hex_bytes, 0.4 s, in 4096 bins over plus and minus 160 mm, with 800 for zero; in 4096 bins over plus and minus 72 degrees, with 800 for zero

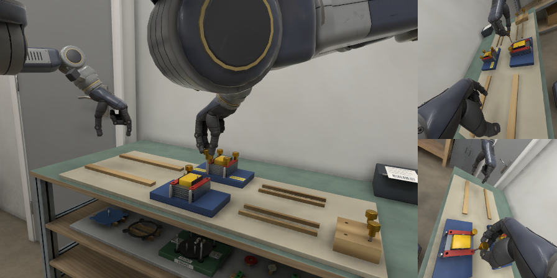R 6 184 668, 1 100 0, -53 1 85, 10, tips 14 32 124, 25 58 125, 5 57 125, -10 43 56, -22 42 51. L -283 185 821, 0 100 0, -98 0 -21, 46, tips 15 -5 125, 15 -88 126, 7 -43 74, -10 -40 66, -22 -39 60. Base. Camera 329, 1 23 97, 100 -4 0

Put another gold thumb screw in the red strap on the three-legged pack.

8047ED85680E7FB7FDFFF800800800800800800800800800800800800800800800800800800800800800872800800800800800800800800800800800800800800800800800800
